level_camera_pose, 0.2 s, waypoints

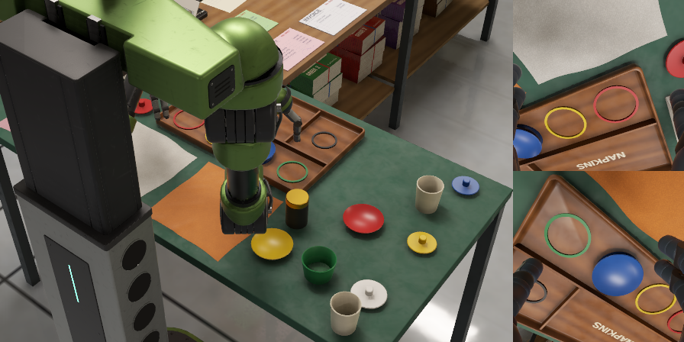R 32 1245 1483, -1 100 0, -99 -1 -11, 102, tips 0 -60 146, 12 60 147, -12 59 147. L -279 1244 1649, 1 100 0, -37 0 93, 126, tips 0 75 145, 12 -74 147, -12 -74 147. Base. Camera 2168, 0 67 74, 100 1 0
R508811621499600500401499489102t500500500i500500500m500500500 L430811662501600500463500593126t500500500i500500500m500500500 B500500500

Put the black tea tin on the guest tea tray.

R513811606500600500400500490099t500502499i500497499m500498500 L430811662500600500462500592126 B501500500
